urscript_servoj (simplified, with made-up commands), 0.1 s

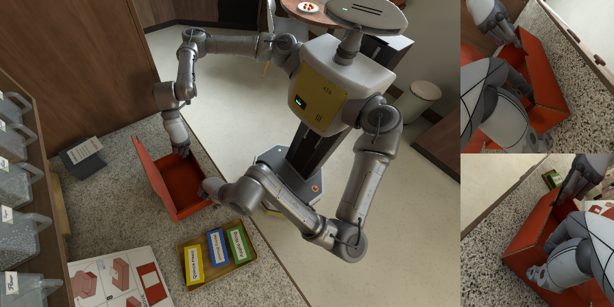R joints 70 62 -60 110 96 -54 -34, 661 -144 950, 28 1 -96, 2 100 2, 0, tips 18 49 133, 17 68 134, 7 48 67, -11 46 60. L joints 54 40 -32 111 74 -80 -26, 657 91 957, 29 1 -96, -7 100 -1, 30, tips 14 -22 134, 16 -89 135, 7 -47 77, -11 -44 69. Torso joints 635. Base. Camera 732 325 1647, -29 -44 -85, -84 55 0
right: servoj([1.2244, 1.0826, -1.0405, 1.9166, 1.6729, -0.9391, -0.5994])
right: rq_move(255)
right: set_thumb([0.018, 0.049, 0.133])
right: set_index([0.017, 0.068, 0.134])
right: set_middle([0.007, 0.048, 0.067])
right: set_ring([-0.011, 0.046, 0.060])
left: servoj([0.9508, 0.7061, -0.5567, 1.9368, 1.2965, -1.3950, -0.4575])
left: rq_move(181)
left: set_thumb([0.014, -0.022, 0.134])
left: set_index([0.016, -0.089, 0.135])
left: set_middle([0.007, -0.047, 0.077])
left: set_ring([-0.011, -0.044, 0.069])
set_torso([0.635])
set_base([0.000, 0.000, 0.0000])

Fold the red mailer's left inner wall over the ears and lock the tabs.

right: servoj([1.2243, 1.0833, -1.0405, 1.9177, 1.6720, -0.9386, -0.5983])
right: set_thumb([0.019, 0.083, 0.114])
right: set_index([0.023, 0.034, 0.118])
right: set_ring([-0.011, 0.047, 0.060])
left: servoj([0.9960, 0.7178, -0.5330, 1.9335, 1.3332, -1.4269, -0.4193])
left: rq_move(150)
left: set_thumb([0.013, -0.013, 0.134])
left: set_index([0.016, -0.097, 0.135])
left: set_middle([0.007, -0.047, 0.080])
left: set_ring([-0.011, -0.044, 0.070])
